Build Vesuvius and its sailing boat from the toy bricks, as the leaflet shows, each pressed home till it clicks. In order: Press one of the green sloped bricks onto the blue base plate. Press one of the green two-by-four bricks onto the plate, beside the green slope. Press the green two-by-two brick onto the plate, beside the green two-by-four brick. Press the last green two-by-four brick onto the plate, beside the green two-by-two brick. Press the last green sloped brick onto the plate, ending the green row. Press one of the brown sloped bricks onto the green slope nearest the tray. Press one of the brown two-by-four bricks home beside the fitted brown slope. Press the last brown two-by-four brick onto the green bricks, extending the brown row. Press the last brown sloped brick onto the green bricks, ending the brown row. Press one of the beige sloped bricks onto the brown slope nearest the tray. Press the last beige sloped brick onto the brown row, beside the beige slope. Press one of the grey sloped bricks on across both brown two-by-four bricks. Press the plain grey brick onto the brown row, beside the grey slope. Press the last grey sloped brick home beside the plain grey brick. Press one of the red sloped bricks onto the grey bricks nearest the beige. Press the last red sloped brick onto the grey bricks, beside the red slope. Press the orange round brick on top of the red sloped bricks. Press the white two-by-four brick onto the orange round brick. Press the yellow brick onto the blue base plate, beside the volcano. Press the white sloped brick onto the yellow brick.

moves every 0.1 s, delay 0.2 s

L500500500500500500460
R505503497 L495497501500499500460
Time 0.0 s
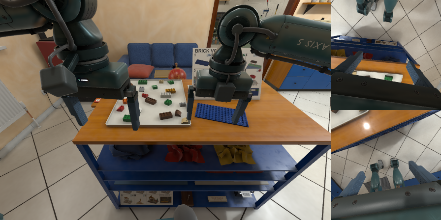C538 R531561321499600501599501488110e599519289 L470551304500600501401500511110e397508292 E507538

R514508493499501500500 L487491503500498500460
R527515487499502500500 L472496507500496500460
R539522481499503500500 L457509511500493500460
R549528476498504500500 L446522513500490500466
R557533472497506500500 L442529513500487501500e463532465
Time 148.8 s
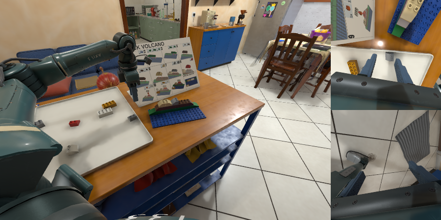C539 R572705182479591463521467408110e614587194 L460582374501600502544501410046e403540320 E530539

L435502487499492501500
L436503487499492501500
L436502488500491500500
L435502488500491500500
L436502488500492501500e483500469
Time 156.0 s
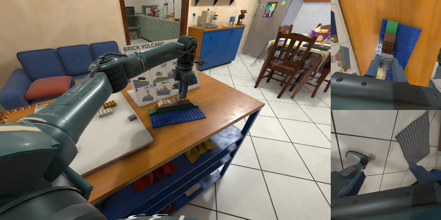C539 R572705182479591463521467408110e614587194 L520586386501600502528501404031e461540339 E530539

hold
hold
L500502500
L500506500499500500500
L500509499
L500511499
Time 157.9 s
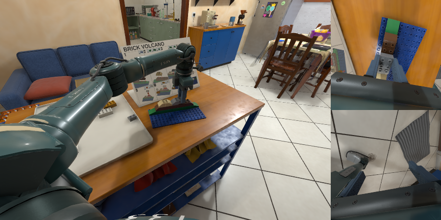C539 R572705182479591463521467408110e614587194 L520592386501600501527500404031e461543339 E530539

L499515500
hold
hold
L499511500
L499508500
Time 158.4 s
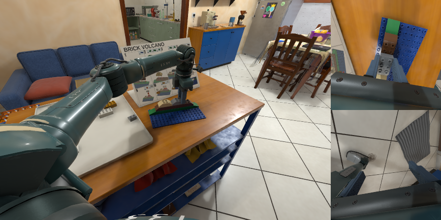C539 R572706182479591463521468408110e614587195 L520593387502600502527501404031e461544340 E530539

L499505500
L499503500
hold
hold
L499503500499500501515
hold
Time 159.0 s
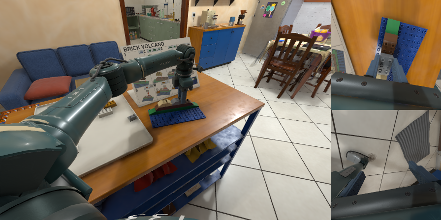C539 R572705182479591463521467408110e614587194 L520593387501600501527501404031e460544339 E530539

hold
hold
L500493499
L501482500
L493473498500494500500
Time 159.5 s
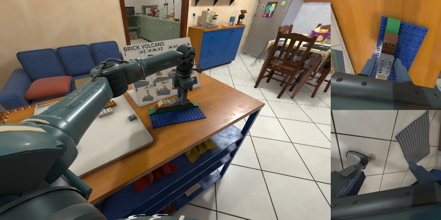C539 R572705182479591463521467408110e614587194 L520593386501600500527500404046e461543339 E530539

L480471494500484500500
L466478491500474500500
L460488489500467500500e454495498
L460497488500463500500
L462502488499462500500
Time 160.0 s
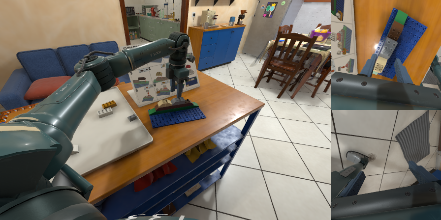C539 R572705182479591463521467408110e614587194 L508581383501600501557500418046e447539339 E530539

L464503489499461500500
L465504490499460501500
L466504490499461501500
L466504490499461500500
L465504490500460500500
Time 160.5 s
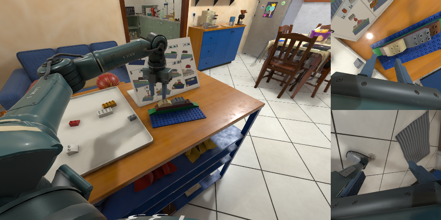C539 R572705182479591463521467408110e614587194 L491582378500600501595500468046e431540336 E530539

L464505489500461501500
L463506489500463501500
L464508489499466500500
L466511490499470500500
L472514492500477500500
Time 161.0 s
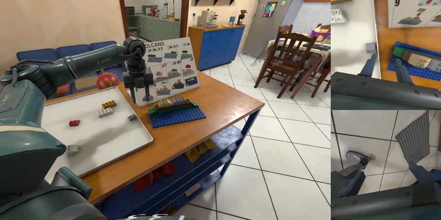C539 R572705182479591463521467408110e614587194 L470585372500600500591500541046e411542326 E530539

L480516494500485501500
L488516496500492501500
L494511499500497500500
L498505500
hold
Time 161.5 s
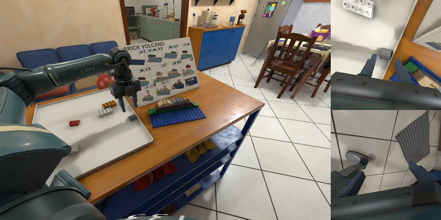C539 R572705182479591463521467408110e614587194 L461593369500600500578500563046e403543320 E530539

hold
L503506497499500500494
L505512495
L505517495500501500500
L503517497
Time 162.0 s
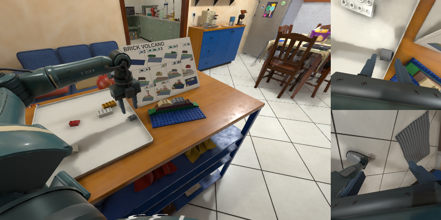C539 R572705182479591463521467408110e614587194 L462595368500600500578500563046e403544321 E530539

L502514498
L500510499
L497505497
L493502494
L492500494
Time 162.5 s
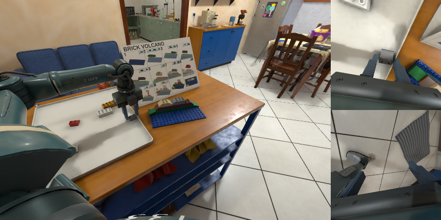C539 R572705182479591463521467408110e614587194 L462602367500600500578500562040e403545320 E530539

L493500495
L496502497
L499504499
L500505500
L500504500
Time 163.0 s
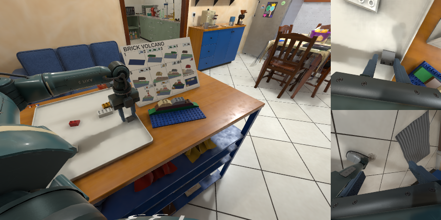C539 R572705182479591463521467408110e614587194 L459602365500600500578500562040e400545318 E530539

hold
hold
hold
L500500500500500500493
hold
L500500500500500500493
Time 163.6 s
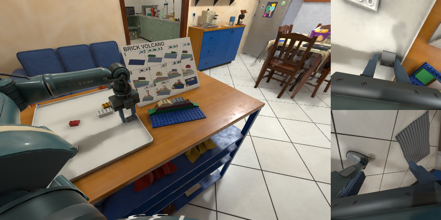C539 R572705182479591463521467408110e614587194 L459604365500600500578500562036e400545318 E530539

L500500500500500500493
hold
hold
L500494500500500500493
L500484500
L503471501500504500500
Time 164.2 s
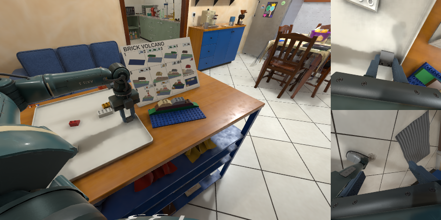C539 R572705182479591463521467408110e614587194 L459603364500600500578500562031e400545318 E530539

L507460503500512500500e506490507
L516457506500520500500
L527462510500527500500
L536473513500532500500
L540483515500535500500
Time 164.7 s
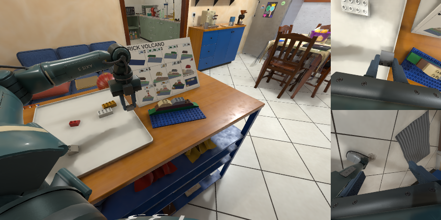C539 R572705182479591463521467408110e614587194 L466584367500600500592500540031e405541323 E530539

L541491514500536500500
L541496514501536500500
L540499514501536499500
L539500514501536499500
L538500514501536499500
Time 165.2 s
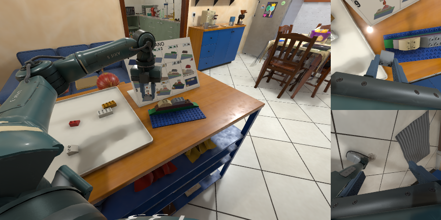C539 R572705182479591463521467408110e614587194 L487579374500600500597500476031e425540334 E530539

L540499514501536500500
L541499514501535500500
L542500515501535500500
L542501515501533499500
L541503514501529500500
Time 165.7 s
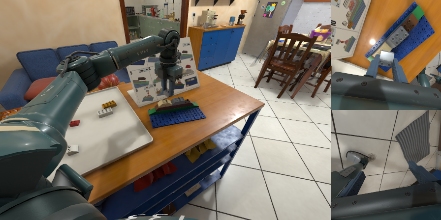C539 R572705182479591463521467408110e614587194 L508579382501600501563500422031e447539339 E530539

L537507513501524500500
L531512511501518500500
L521514508501511500500
L511514505500506500500
L505511502
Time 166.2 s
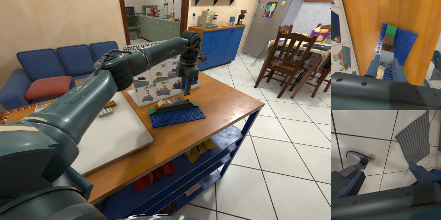C539 R572705182479591463521467408110e614587194 L525583388501600501529501404031e468539338 E530539

hold
hold
hold
L499503500
L499506500
L499509500
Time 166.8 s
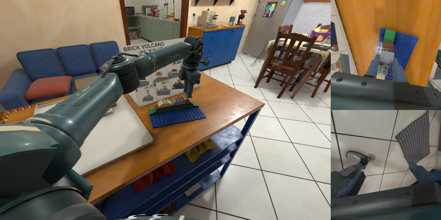C539 R572705182479591463521467408110e614587194 L526586388501600501527501404031e470540338 E530539

L499510500
L499510500
L499509500501500499500
L499508500
L499506500500500500500
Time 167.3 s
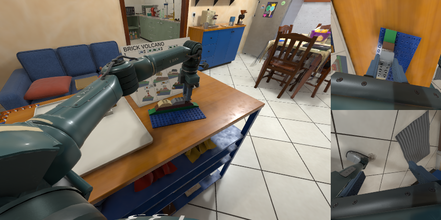C539 R572705182479591463521467408110e614587194 L526591388501600501527501404031e469542338 E530539

L499503500
hold
hold
L499505500
L499509500
L499512500
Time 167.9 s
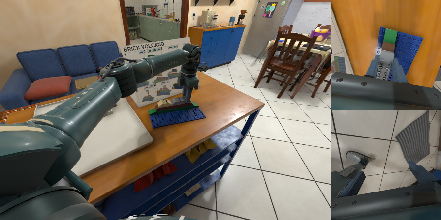C539 R572705182479591463521467408110e614587194 L526592388501600502527501404031e468543338 E530539

L499514500499500501500
L499513500
hold
L499510500
L499507500
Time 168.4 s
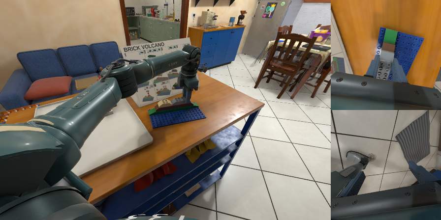C539 R572706182479591463521468408110e614587195 L526593389502600502527502404031e469544338 E530539

L499505500
L499503500
L499502500
hold
L499502500500500500500
hold
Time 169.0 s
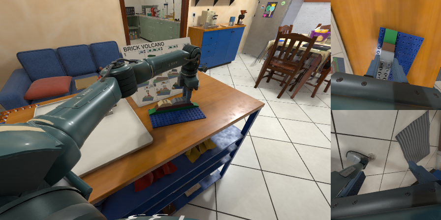C539 R572705182479591463521467408110e614587194 L526593388501600502527501404031e468543338 E530539

hold
L500502500500500500515
hold
hold
hold
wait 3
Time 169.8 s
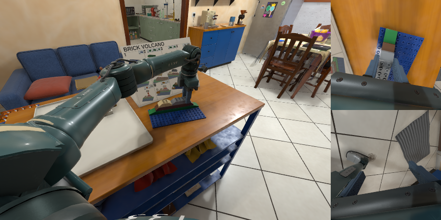C539 R572705182479591463521467408110e614587194 L526593388501600502527501404038e468543338 E530539

hold
L500498500
L500489500
L498479499
L486471492499500501500
L472470484
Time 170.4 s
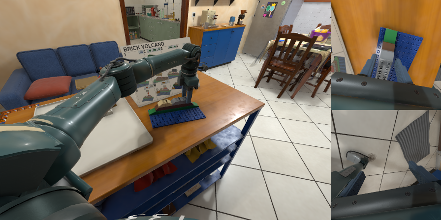C539 R572705182479591463521467408110e614587194 L526591388501600502527502404046e468543338 E530539

L457478476499499502500
L448490470499499502500e436497499
L443499467498499503500
L441502466498499503500
L442502466498499504500
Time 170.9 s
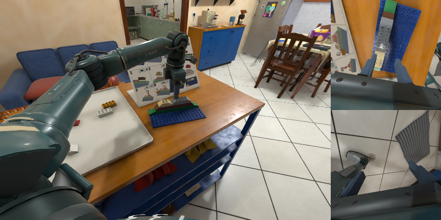C539 R572705182479591463521467408110e614587194 L507580377499600501528502404046e447538339 E530539

L442503466497499504500
L442503466497499504500
L441503466497499504500
L442503467498499505500
L442503466498499505500
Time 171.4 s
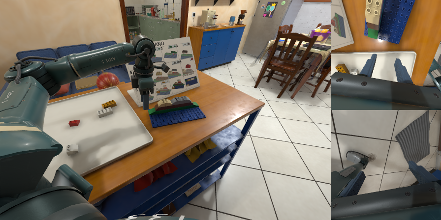C539 R572705182479591463521467408110e614587194 L477581360493600499530501404046e416540330 E530539

L442502466497499504500
L442502466497499504500
L442502467498499505500
L442503467498499505500
L441503466498499504500
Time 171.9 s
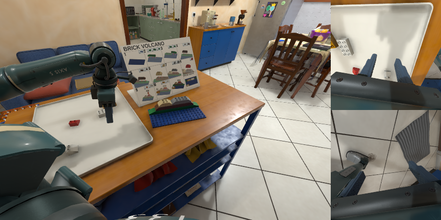C539 R572705182479591463521467408110e614587194 L444583341485599495531500405046e389540304 E530539

L442503466498499504500
L444502467498499503500e480485432
L444502467498499503500e488472430
L447503470499500503500e496473436
L453506474499500503500
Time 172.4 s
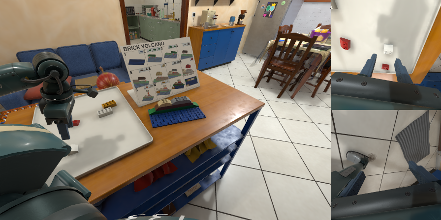C539 R572705182479591463521467408110e614587194 L414585323479597492533500406046e377533270 E530539

L464512479
L473515484
L484515490500500501500
L492513495
L498508498
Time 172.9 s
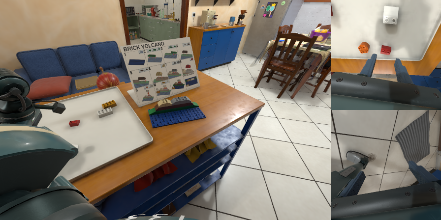C539 R572705182479591463521467408110e614587194 L397590314476597491533500406046e378528252 E530539

hold
hold
L500500501
L500501501
L498507501
L496514501500499500500e499504503
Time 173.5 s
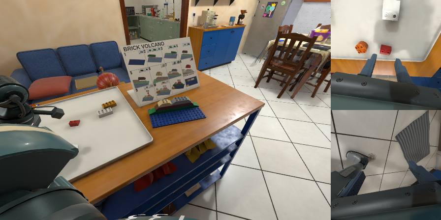C539 R572705182479591463521467408110e614587194 L396593313476597492533500406046e378527250 E530539

L496520501e499505505
L498521501e499503506
L499517500e500502506
L500511500
L500506500
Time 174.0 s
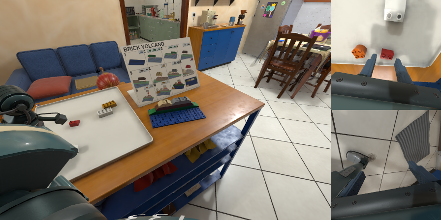C539 R572705182479591463521467408110e614587194 L394601313476597491534500406046e378529252 E530539

L500502500
hold
hold
L500500500500500500493
hold
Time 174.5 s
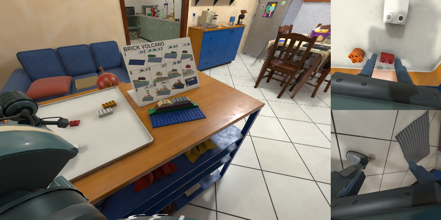C539 R572705182479591463521467408110e614587194 L394604313476597491534500406046e377529252 E530539

L500500500500500500493
hold
L500500500500500500493
hold
hold
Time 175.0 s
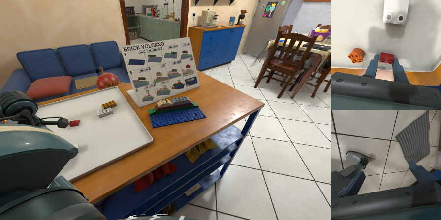C539 R572705182479591463521467408110e614587194 L394604313476597491534500406032e377529252 E530539

L500500500500500500493
L500493500500500500493
L500482500
L506469503
L515458507e499500506
L531462513e497505525
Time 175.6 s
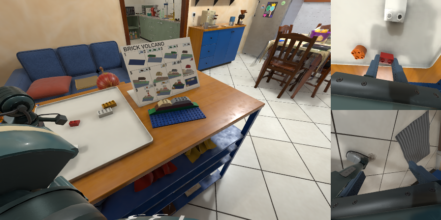C539 R572705182479591463521467408110e614587194 L395597314476597492534500406031e378528251 E530539

L548479520
L559496526500501500500e502501567
L562507528
L561511529500501500500
L559510533
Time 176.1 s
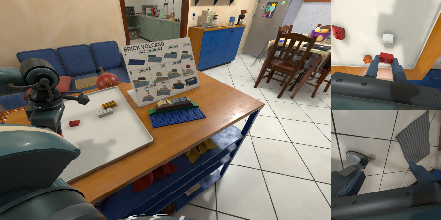C539 R572705182479591463521467408110e614587194 L416587323476597492533500406031e377529269 E530539

L557506538501502499500
L555501541
L554496542e544523559
L555493541501501500500
L557491539501502500500e553507547
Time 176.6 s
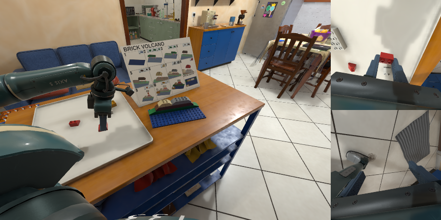C539 R572705182479591463521467408110e614587194 L449589344476597492532500405031e396544313 E530539

L558491536e554495540
L557489536501502499500e555483534
Re499501501 L558489536e557473528
L558489535e559467521
L558488535501501500500e566468516
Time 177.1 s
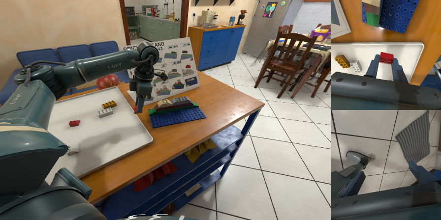C539 R572705182479591463521467408110e614587194 L476584361476597493529500404031e419543331 E530539

L556489534502502500500e567479510
L552491533
L546495529
L538500524
L527504518
